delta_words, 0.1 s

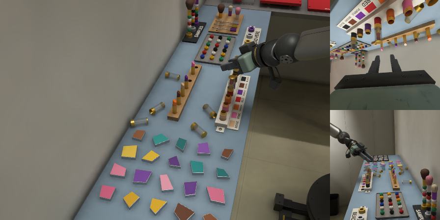R 180 549 866, -56 57 60, -73 1 -69, 30. Base. Camera 689, -2 64 77, 100 3 0

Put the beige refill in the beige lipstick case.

R left 50 down 1 away 3 tipnear 7 ccw 4 tipright 9 B500500500
